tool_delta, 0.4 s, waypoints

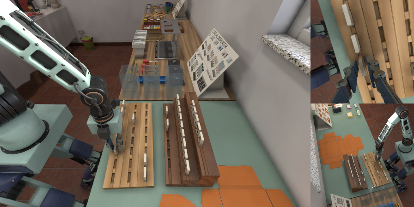R -168 524 308, 0 100 0, 100 0 4, 22. Base. Camera 580, -1 69 73, 100 2 0

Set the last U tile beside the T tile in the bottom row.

R500500500500500500478 B500500500
